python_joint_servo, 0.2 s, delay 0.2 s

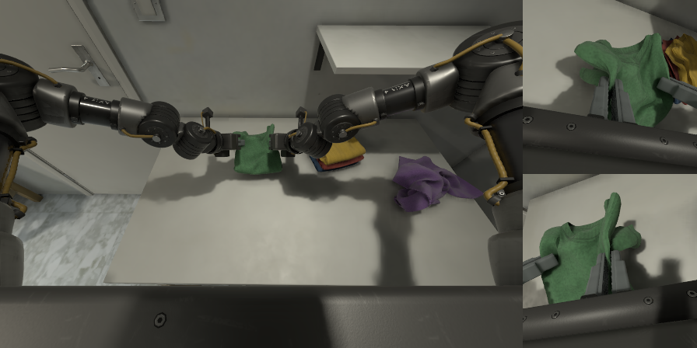R joints 101 20 -123 113 -28 -40 -22, 593 -44 102, 63 40 -67, 27 -92 -29, 7. L joints 97 30 -121 114 -18 -35 -37, 593 75 102, 60 -48 -64, -33 -88 35, 7. Torso joints 668. Base. Head 0 54. Camera 123 0 573, 58 0 -81, 0 -100 0
right.servo_j([1.762, 0.354, -2.142, 1.969, -0.485, -0.692, -0.384])
right.gripper.move(0.007)
left.servo_j([1.697, 0.531, -2.110, 1.992, -0.321, -0.611, -0.649])
left.gripper.move(0.007)
torso.move(0.668)
base.move(0.000, 0.000, 0.000)
head.move(0.000, 0.951)

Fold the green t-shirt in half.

right.servo_j([1.773, 0.486, -2.146, 2.056, -0.308, -0.751, -0.652])
right.gripper.move(0.006)
left.servo_j([1.722, 0.486, -2.086, 2.068, -0.324, -0.806, -0.632])
left.gripper.move(0.008)
head.move(-0.001, 0.949)
